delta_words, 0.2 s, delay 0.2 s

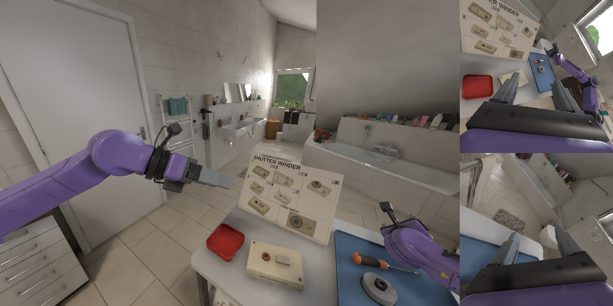R 594 432 401, 69 32 65, 60 -76 -25, 73. L -28 201 313, 85 46 25, 47 -46 -76, 67. Base. Camera 589, 0 38 93, 100 0 0

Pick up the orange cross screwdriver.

R right 11 down 49 near 17 tipaway 13 cw 40 tipleft 36 close 10 L right 75 down 46 near 13 tipnear 31 ccw 11 tipleft 1 close 13 B500500500
